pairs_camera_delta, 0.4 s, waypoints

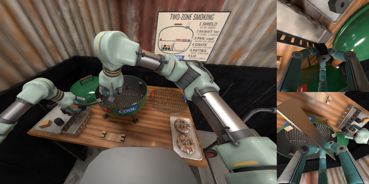R -132 0 441, -28 48 83, -89 -45 -3, 0, tips 0 -6 145, 9 5 146, -5 2 145. L -375 91 603, 20 45 87, -81 -43 41, 29, tips 0 22 146, 20 -12 146, -20 -12 146. Base. Head 0 40. Camera 566, 0 -76 -65

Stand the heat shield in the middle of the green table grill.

R: position x=+18 y=-65 z=+88 rotation rx=+0.1 ry=+22.5 rz=+19.1 grip=+26 thumb thumb_x=+0 thumb_y=+22 thumb_z=-15 index index_x=-29 index_y=-17 index_z=-24 middle middle_x=+26 middle_y=-15 middle_z=-23 | L: position x=+2 y=+0 z=+0 rotation rx=+0.0 ry=+0.4 rz=+0.3 grip=-15 thumb thumb_x=+0 thumb_y=-23 thumb_z=-12 index index_x=-29 index_y=+17 index_z=-19 middle middle_x=+28 middle_y=+18 middle_z=-18 | base forward=+0 left=+0 turn_left=+0.0
